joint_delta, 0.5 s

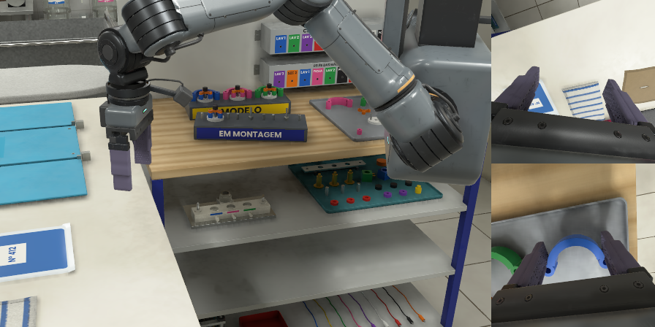R joints 55 102 -131 30 -12 55 -47, -27 -969 40, 11 -22 -97, -90 -44 0, 78. L joints 138 -6 126 78 74 53 -153, 529 415 306, 0 0 -100, 0 100 0, 94. Torso joints 380. Base. Camera 190 1344 770, 14 -90 -42, -99 -17 2

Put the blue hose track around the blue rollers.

R243605817696410426480494 L500501500498500501501500 B500500500
